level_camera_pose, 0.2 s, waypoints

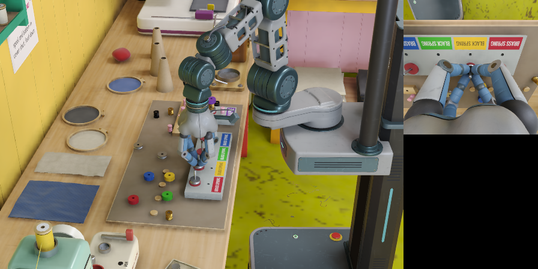R -23 1034 1511, 0 100 0, -79 0 -61, 12, tips 0 -16 156, 15 0 156, 0 15 156, -15 0 156. Base. Camera 1096, -1 54 84, 100 1 0
R494758628500600500421500439012t500500500i500500500m500500500r500500500 B500500500

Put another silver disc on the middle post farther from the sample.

R494753628500600500421500438028t500491502i510500502m500510502r490500502
